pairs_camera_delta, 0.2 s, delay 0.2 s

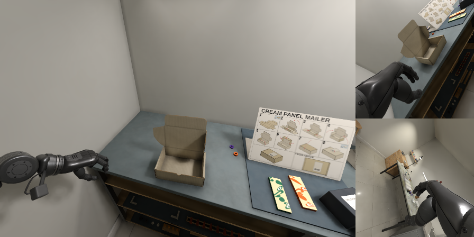R 813 333 -125, -7 100 4, 60 7 -80, 65, tips 15 6 124, 23 87 126, 6 86 125, -10 40 66, -21 39 59. L -299 208 518, 14 72 68, -69 57 -45, 25, tips 15 -27 124, 24 -67 125, 6 -66 125, -10 -40 66, -22 -39 60. Base. Head 0 35. Camera 650, 0 -82 -57

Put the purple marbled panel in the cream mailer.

R: position x=+0 y=+0 z=+0 grip=+1 thumb thumb_x=+0 thumb_y=-1 thumb_z=+0 middle middle_x=+0 middle_y=+0 middle_z=+0 ring ring_x=+0 ring_y=+0 ring_z=+0 little little_x=+0 little_y=+0 little_z=+0 | L: position x=+1 y=+0 z=+0 grip=+1 thumb thumb_x=-1 thumb_y=+0 thumb_z=+0 middle middle_x=+0 middle_y=+0 middle_z=+0 ring ring_x=+0 ring_y=-1 ring_z=+0 little little_x=+1 little_y=+0 little_z=+0 | base forward=+3 left=-19 turn_left=+12.8
